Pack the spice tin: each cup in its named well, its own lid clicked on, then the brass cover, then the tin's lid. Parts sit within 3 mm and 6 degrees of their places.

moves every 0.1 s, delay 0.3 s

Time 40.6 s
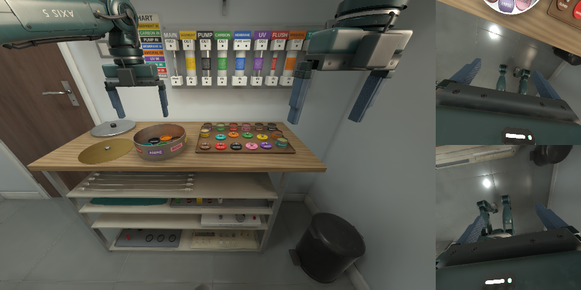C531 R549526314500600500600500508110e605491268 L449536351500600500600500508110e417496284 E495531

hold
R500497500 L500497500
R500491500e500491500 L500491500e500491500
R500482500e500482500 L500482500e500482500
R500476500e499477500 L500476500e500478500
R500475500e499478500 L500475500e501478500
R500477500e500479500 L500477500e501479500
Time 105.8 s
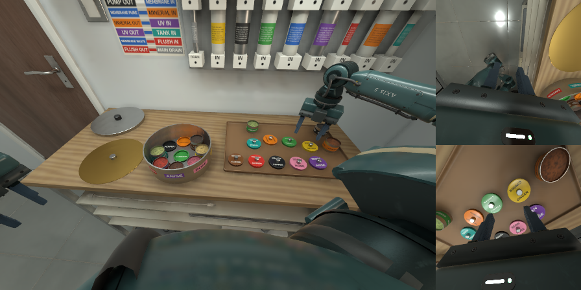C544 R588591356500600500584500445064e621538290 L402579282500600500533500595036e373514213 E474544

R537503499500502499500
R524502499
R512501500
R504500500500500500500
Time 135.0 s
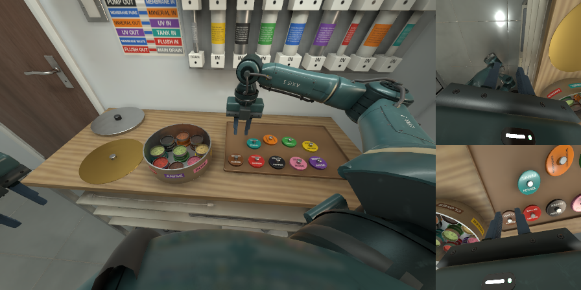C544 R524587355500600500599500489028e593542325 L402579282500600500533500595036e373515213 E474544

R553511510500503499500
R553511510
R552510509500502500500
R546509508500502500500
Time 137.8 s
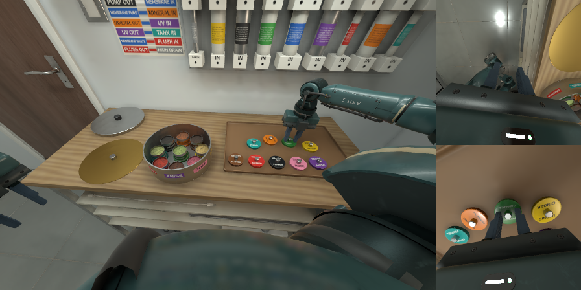C544 R577605364500600500598500482028e616541301 L402579282500600500533500595036e373515213 E474544

hold
hold
hold
hold
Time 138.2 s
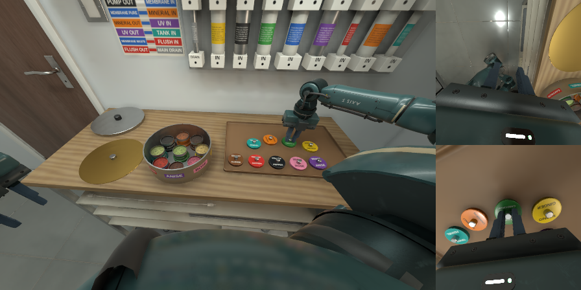C544 R577605364500600500598500482015e616541301 L402579282500600500533500595036e373515213 E474544

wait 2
R500492500
R499482500
R497468499
R492458498
R480458496
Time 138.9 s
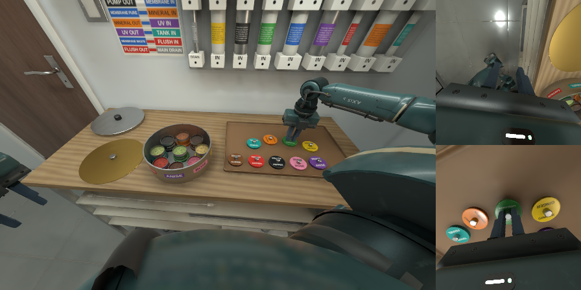C544 R576603364500600500598500482014e616541301 L402579282500600500533500595036e373515213 E474544

R466465494
R456479492500501499500e486498521 Le500500500
R450491491
R447498491
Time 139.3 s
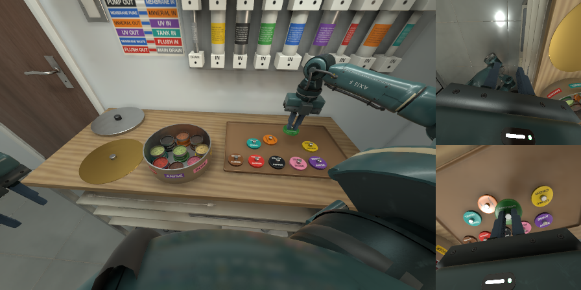C544 R570586363500600500598500482014e615540302 L402579282500600500532500595036e373515213 E474544

R447501490
R447502490
R447502491
R447501491
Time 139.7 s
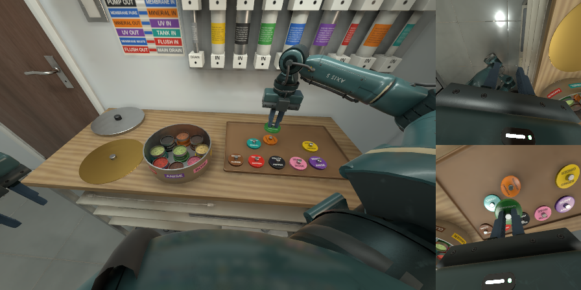C544 R548583359501600500598499481014e608540312 L402579282500600500533500595036e373515213 E474544

R448501491e465498525
R447501491
R447501491500501501500
R447501490
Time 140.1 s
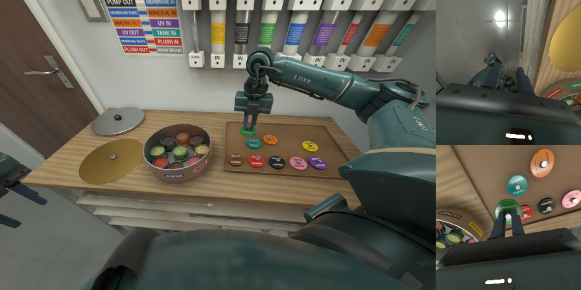C544 R525583355501600500598499481014e594541324 L402579282500600500533500595036e373515213 E474544

R447501490
R447501491
R447501491
R448501491
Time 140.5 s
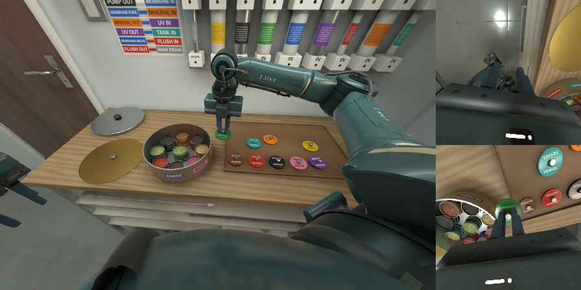C544 R502583351500600500598500480014e577540333 L402578282500600500533500595036e373514213 E474544

R449501490
R455501492
R463501494500501500500
R477500496
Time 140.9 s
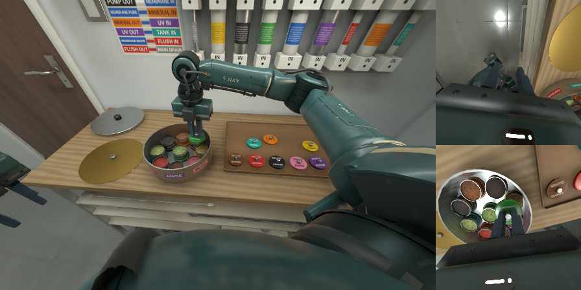C544 R479584347500600500598499480014e555540338 L402578282500600500533500595036e373514213 E474544

R488500498
R496500499
hold
hold
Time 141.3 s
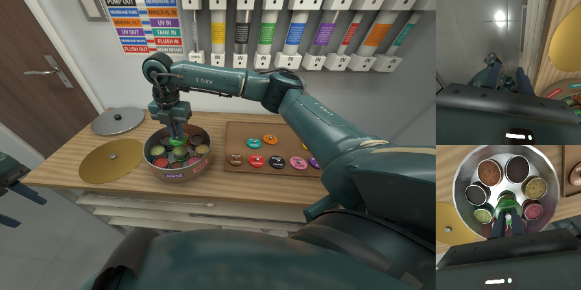C544 R466584344501600500598499479014e540540337 L402579282500600500533500595036e373514213 E474544

hold
hold
hold
R501500500
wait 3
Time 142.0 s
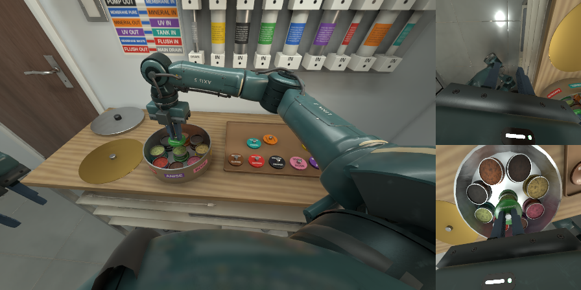C544 R465584344500600500598499479014e539540337 L402579282500600500533500595036e373515213 E474544

R499509501
R499518501
R499525501
R500527501
R500525500
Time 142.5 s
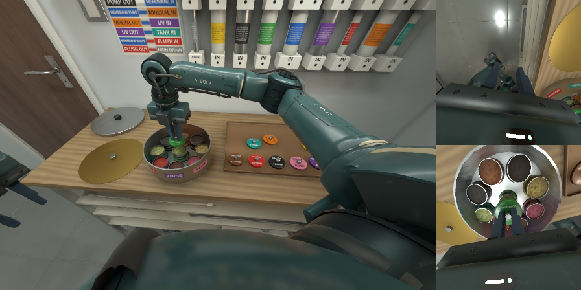C544 R465585345500600500598500479014e539541337 L402579282500600500532500595036e373515213 E474544

R500520500
R500515500
R500516500500500500510
R500516500500500500504
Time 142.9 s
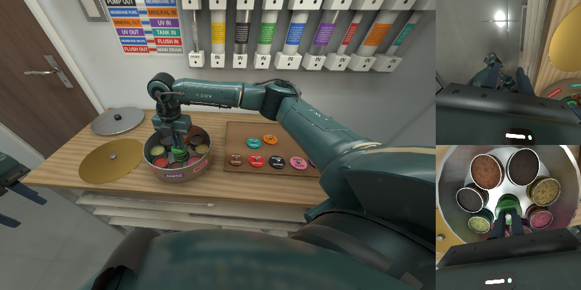C544 R465596345501600500598499479014e539546337 L402579282500600500533500595036e373515213 E474544

hold
R502516500
hold
hold
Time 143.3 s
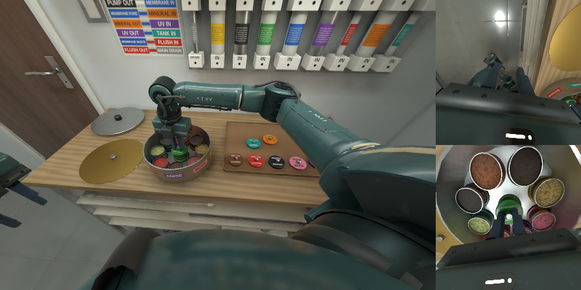C544 R464597345499600501598501479018e539547338 L402579282500600500533500595036e373515213 E474544

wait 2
R502508500
R502498500
R505479499499500499500
R509461499
R525465498500499500500
R542480496500499500510
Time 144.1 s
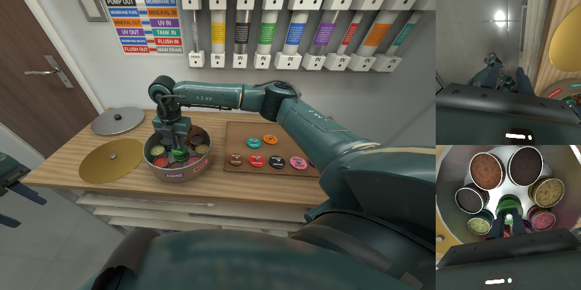C544 R465597345500600500598500479018e540546337 L402579282500600500533500595036e373515213 E474544

R552492496500499500500
R554498496
R554501495500499499500
R554502495
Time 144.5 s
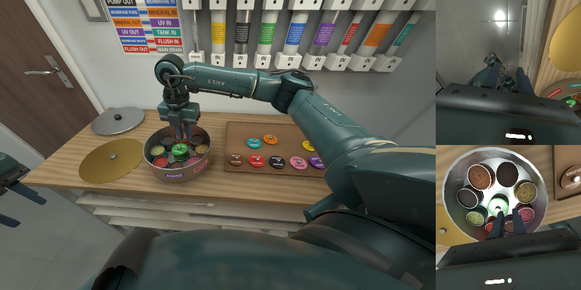C544 R475584344500600500598500480020e550541338 L402578282500600500533500595036e373514213 E474544

R555504495499499499500
R554507495499498500500
R552511495e552498474
R552514496e548499470
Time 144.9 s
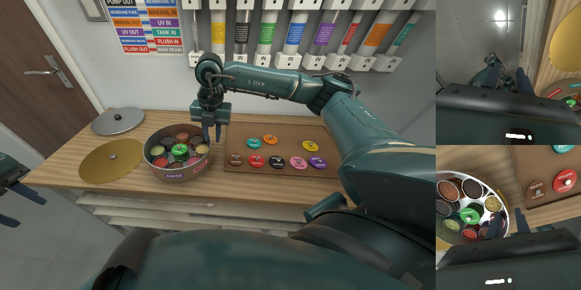C544 R499584342500600501598500481028e572541334 L402578282500600500533500595036e373515213 E474544

R552515496500499499500e545500467
R553515496
R552515495500499500500
R551515495
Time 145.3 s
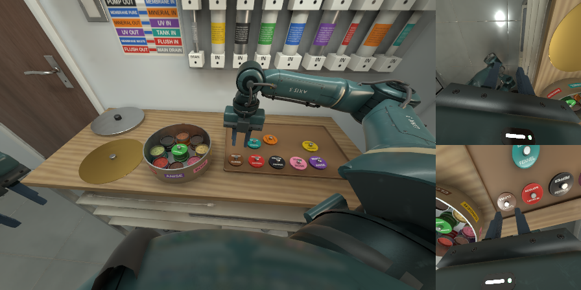C544 R522588340500600500599501483028e595542323 L402579282500600500533500595036e373515213 E474544

R544513496499499499500
R535510497
R523507499
R512504499
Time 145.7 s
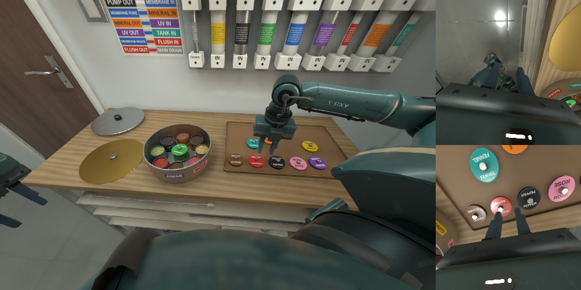C544 R544595338500600501599501484028e613541305 L402579282500600500533500595036e373515213 E474544

R505501500
R501500500
hold
hold
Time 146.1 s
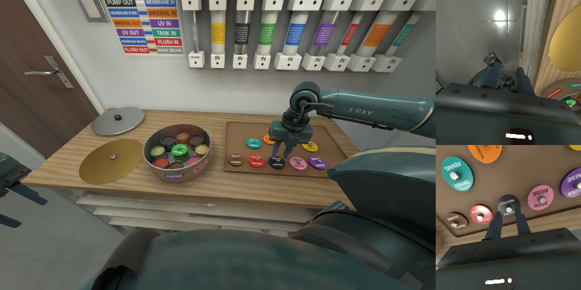C544 R555598337500600500599500485028e618539296 L402579282500600500532500595036e373515213 E474544

R499505500
R499510500
R499515500
R499516500
R500513500
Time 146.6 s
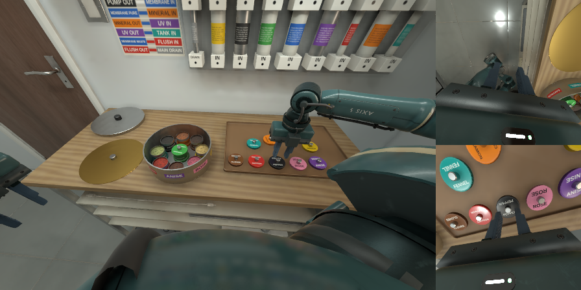C544 R555599337501600500599499485028e618539296 L402579282500600500533500595036e373515213 E474544

R500507500
hold
hold
R500500500500499500480
